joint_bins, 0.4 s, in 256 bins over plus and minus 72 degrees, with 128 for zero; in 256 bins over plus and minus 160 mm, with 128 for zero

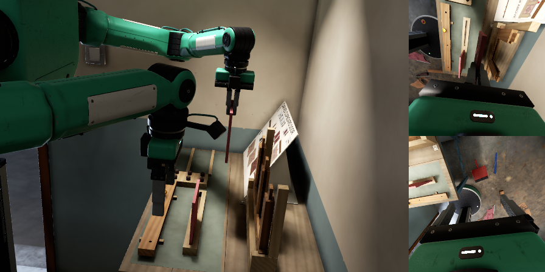R joints 83 64 -86 122 -94 89 -122, 480 -300 1138, 0 0 -100, 0 -100 0, 110. L joints 74 39 -69 101 80 -103 -32, 595 191 1164, 0 0 -100, 100 0 0, 7. Torso joints 816. Base. Camera 585 -981 1519, -5 93 -35, 99 8 7

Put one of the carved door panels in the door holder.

128 128 128 128 128 128 128 255 140 114 126 97 129 126 113 1 128 128 128 128
